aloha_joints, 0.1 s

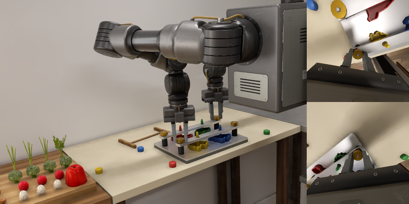R joints 93 12 -110 101 -71 -1 21, 478 -91 917, 0 0 -100, -38 -92 0, 27. L joints 96 25 -118 132 -67 -13 -20, 372 184 916, 1 0 -100, -55 -84 0, 29. Torso joints 789. Base. Camera -559 850 1347, 83 -50 -24, -53 -84 -8
[1.668, 0.428, -2.054, 2.300, -1.172, -0.231, -0.344, 0.26, 1.615, 0.206, -1.914, 1.767, -1.234, -0.017, 0.371, 0.25, 0.789, 0.000, 0.000, 0.000]

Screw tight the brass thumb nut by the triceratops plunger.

[1.665, 0.432, -2.055, 2.295, -1.171, -0.221, -0.848, 0.17, 1.617, 0.204, -1.925, 1.758, -1.226, -0.014, 0.864, 0.17, 0.790, 0.000, 0.000, 0.000]
